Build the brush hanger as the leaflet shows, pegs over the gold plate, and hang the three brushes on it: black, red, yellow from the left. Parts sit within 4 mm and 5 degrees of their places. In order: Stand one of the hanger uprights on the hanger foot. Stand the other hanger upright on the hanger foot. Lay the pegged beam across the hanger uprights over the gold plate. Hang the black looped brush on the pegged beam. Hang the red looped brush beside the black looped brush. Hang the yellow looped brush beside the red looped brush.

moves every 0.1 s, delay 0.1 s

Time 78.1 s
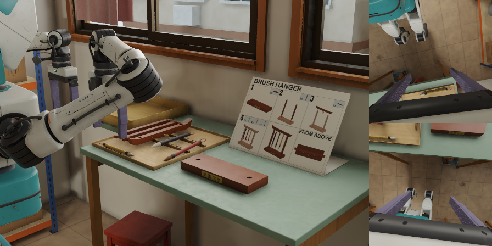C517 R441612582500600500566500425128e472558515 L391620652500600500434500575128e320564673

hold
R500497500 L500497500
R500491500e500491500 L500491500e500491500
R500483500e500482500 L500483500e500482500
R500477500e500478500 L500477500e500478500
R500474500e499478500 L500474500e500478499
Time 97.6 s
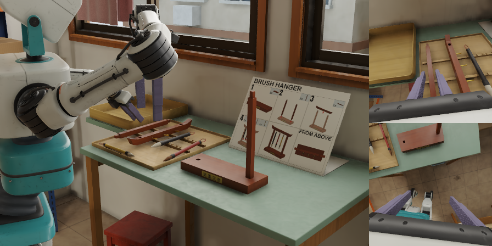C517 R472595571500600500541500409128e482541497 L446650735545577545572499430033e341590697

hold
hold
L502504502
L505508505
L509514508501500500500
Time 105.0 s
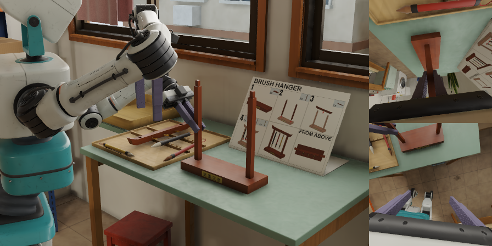C517 R472595571500600500541500409128e482541497 L510632644556564447569500572019e408625669

hold
hold
hold
L499499501
L497497503
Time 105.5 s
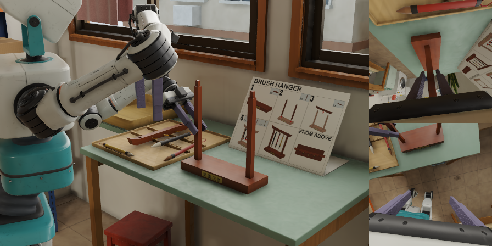C517 R472595571500600500541500409128e481541497 L510633644555564447569500572036e407625669

L494492507
L490488511
L485487515500498501503
L481489520501494504500e490500508
L477494526502488506500
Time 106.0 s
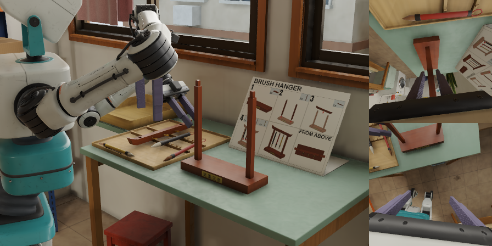C517 R472595571500600500541500409128e481541497 L503627652556566450566501575036e404625673

L475502531502482509500
L473509535502476510500
L471513538502472511500
L470515539502470510500
L470515539502469508500
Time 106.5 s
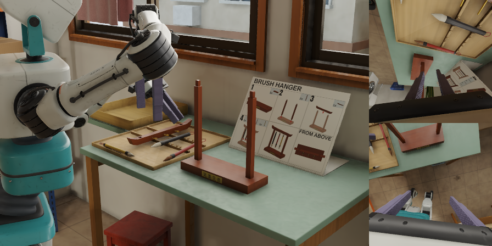C517 R472595571500600500541500409128e482541497 L487632671560578480524506597039e390628678

L470515539502469506500
L470514539502468505500e477509499
L469514539503468503500
L469514539503468501500
L469514539503469499500
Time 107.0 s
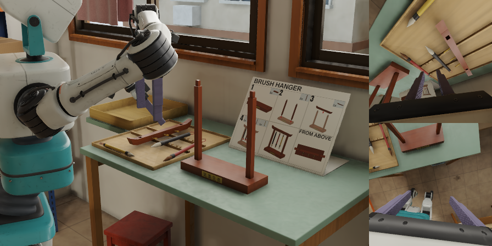C517 R472595571500600500541500409128e482541497 L470639692555581520463502593039e375633678

L471515536504471497500
L476516531504475497500
L483516524503481497500
L491514516502489498500
L496511509501495499500
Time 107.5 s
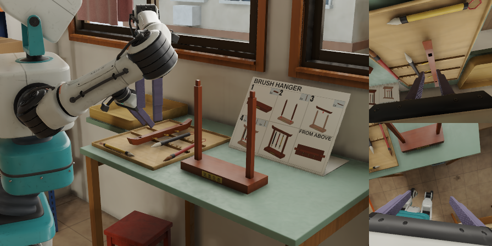C517 R472595571500600500541500409128e482541497 L459648707546577545429501571039e365638673

L499507504501498500500
L500504501
L501502500
hold
hold
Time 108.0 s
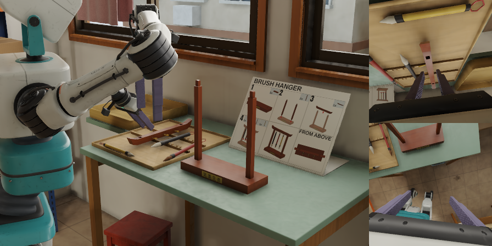C517 R472595571500600500541500409128e482541497 L458650708545576546428500570039e365638672

hold
L502503502
L505506504
L507510506
L509513508
L509515509
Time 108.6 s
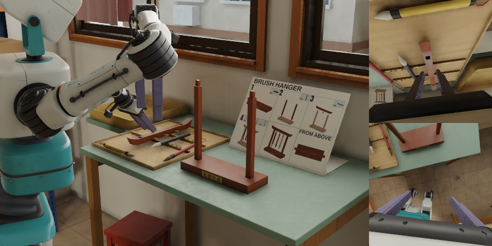C517 R472595571500600500541500409128e482541497 L461654711545577546428500570039e366639672

L509514508
L508513507
L507511507
L505508505
L503505503
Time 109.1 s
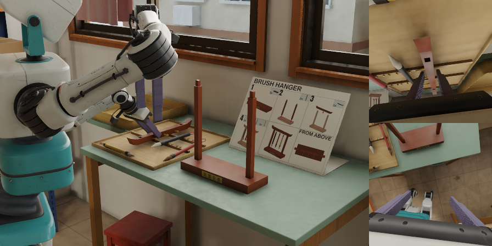C517 R472595571500600500541500409128e482541497 L465661715545577546428500570039e368639671

hold
hold
L500500500500500500461
hold
hold
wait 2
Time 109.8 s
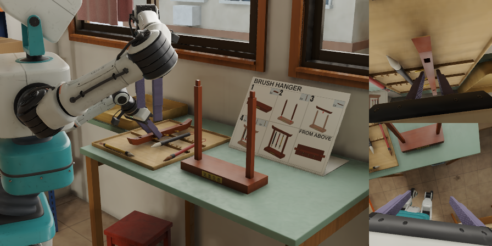C517 R472595571500600500541500409128e482541497 L466661716545576546428500570023e368639671

hold
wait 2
L500496500
L500490500500501500500
L501480497500503500500
L502472492500505500500
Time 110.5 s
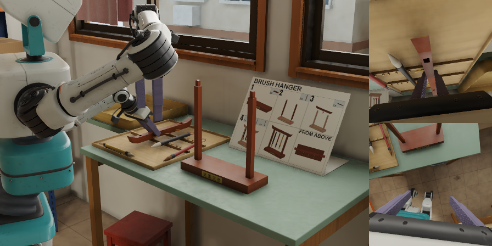C517 R472595571500600500541500409128e482541497 L466657715546577545430500571023e368638672

L505462485500510500500
L509456480500516500500
L516453477501522499500
L522453475501525499500
L529453478500526500500
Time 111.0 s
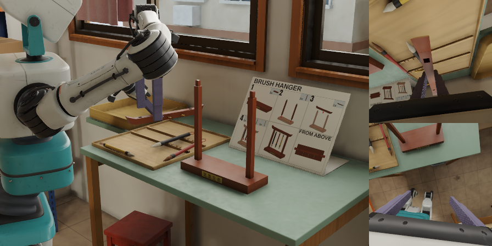C517 R472595571500600500541500409128e482541497 L471636705556577531453500588023e373632678

L535453481500527500500
L540454483500526499500
L543456483500524498500
L544458481500523498500
L544460477500522498500
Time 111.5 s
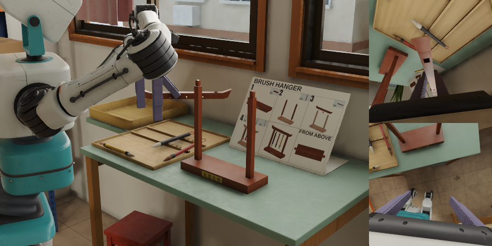C517 R472595571500600500541500409128e482541497 L492612695563577499501500600023e395615686

L542462472500521498500
L540464466501519499500
L536466460501518499500
L532469455500517499500
L526472451500515498500
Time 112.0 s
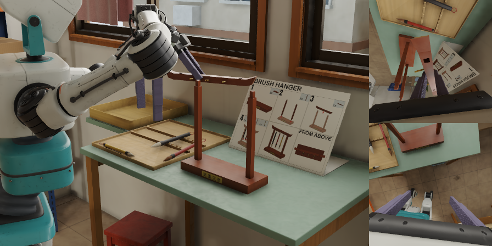C517 R472595571500600500541500409128e482541497 L515591675557577472543501591023e422587677

L521474447500514498500
L516477443500513499500
L511480442500512500500
L506486445500511500500
L502491450499510499500
